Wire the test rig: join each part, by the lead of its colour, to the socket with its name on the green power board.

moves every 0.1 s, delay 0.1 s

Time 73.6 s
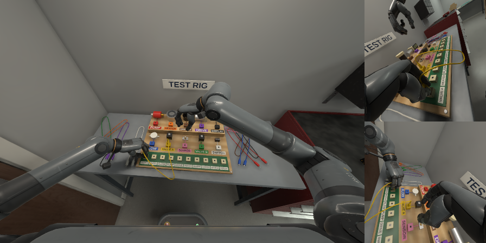C550 R501611338487598485422500563026t517525624i525569625m506568625r487540567e598590283 L448649321524597501416521450001t517462622i524445626m506444624r486457556e376582237 E500549

L500502502
hold
hold
hold
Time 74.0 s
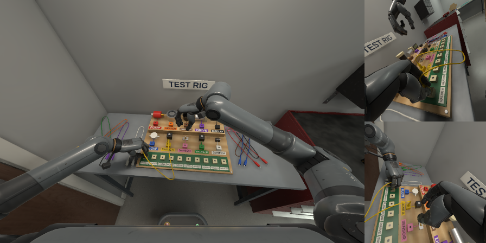C550 R501611338487598484422500563026t517525624i525569625m506568625r487540567e598590282 L448649321524597501416521450001t517463623i524445626m506445624r486457556e376581236 E500549

L499501501
hold
L500500501
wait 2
R501499502t500495500i500505500m500505500 Lt502481493i499514494m500510495r500500501
R503498504500500501500 Lt501492497i500504497m500502498r500501504
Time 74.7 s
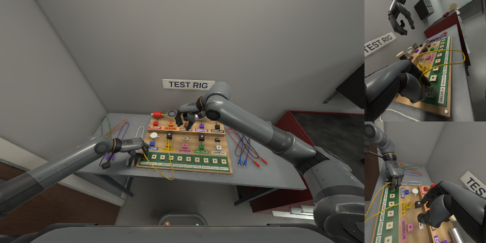C550 R501611338487598484422500563027t517525624i526569625m506569625r487540567e598590282 L448649321524597501416521450002t517463623i524445626m506445624r486457556e376581236 E500549

R504497505 Lt500505500i501491500m500493500r500503507
R504496505499500501500 L499500501t500509501i501490499m500490500r500501506
R505494507499500501500 L499495502t500510501i501489499m500490500r500500506
R507492509499500502500 L499490502i501494499r500500504
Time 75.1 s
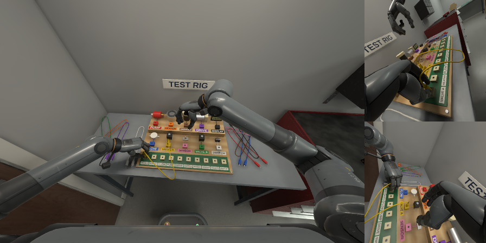C550 R502609339486598484422499563036t517521624i526574625m506573625r487540567e599589282 L448649321524597501416521450011t517467623i525439625m506439624r487460562e376581236 E500549

R508490509499500502500 L497481503t500502500i500498500m500498500
R509489508499500502500 L496473505i500501500
R510486510499501502500 L494466507r500500501
R511484510499501502500 L494462508
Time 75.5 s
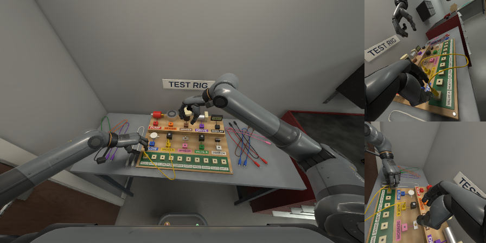C550 R506604344483597482422498563036t517520624i526574625m506573625r487540567e599587283 L447639323524597501416521450022t517472623i525434625m506434624r487460566e374577236 E500549

R512483511499501502500 L495460507
R512483511498501502500 L494460507499501500500
R510481508498501502500 L488464510500504499500
R510480506498502501500 L480471514500507499500
